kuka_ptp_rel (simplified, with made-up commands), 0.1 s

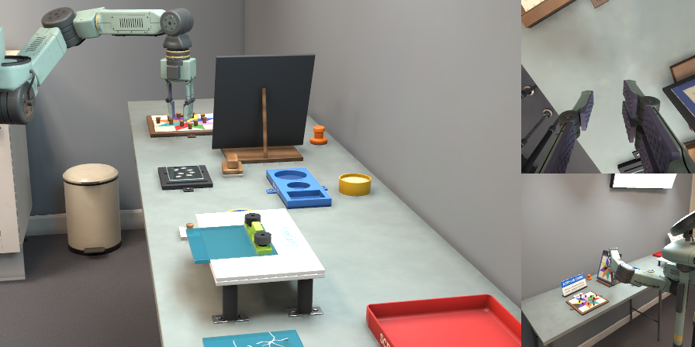R joints -71 112 79 107 66 93 -100, 667 99 103, 1 1 -100, 87 -49 0, 34. Torso joints 604. Base. Camera 391 -1992 589, 22 93 -30, 97 -23 1

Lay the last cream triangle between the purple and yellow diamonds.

PTP_REL {A1 2.34, A2 -0.24, A3 -0.74, A4 1.20, A5 -0.21, A6 0.16, A7 -2.84}
